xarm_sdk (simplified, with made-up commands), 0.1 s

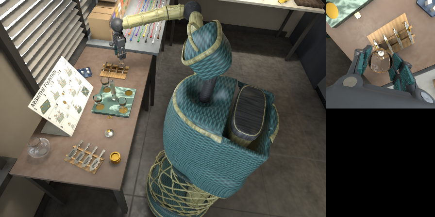R 736 -428 938, 1 0 -100, 87 -49 1, 55. Base. Camera 34 593 1869, 19 -59 -78, -92 -39 7
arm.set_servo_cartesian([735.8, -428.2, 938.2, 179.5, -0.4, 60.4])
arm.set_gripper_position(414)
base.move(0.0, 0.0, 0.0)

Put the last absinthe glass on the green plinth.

arm.set_servo_cartesian([699.7, -387.5, 938.8, 180.0, -0.6, 60.4])
arm.set_gripper_position(369)
